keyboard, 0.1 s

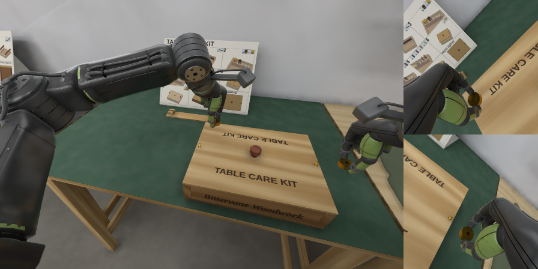R 323 286 259, 0 100 -1, 23 1 97, 12, tips 15 28 124, 15 65 125, 7 45 62, -10 43 56, -22 42 51. L 39 284 423, 0 100 1, -43 1 -90, 11, tips 15 -29 124, 15 -65 125, 7 -45 63, -10 -43 56, -22 -42 51. Base. Camera 414, 0 63 78, 100 0 0

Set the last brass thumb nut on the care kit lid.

R> a4 r1 w6 x12 L> a8 r1 s8 x11
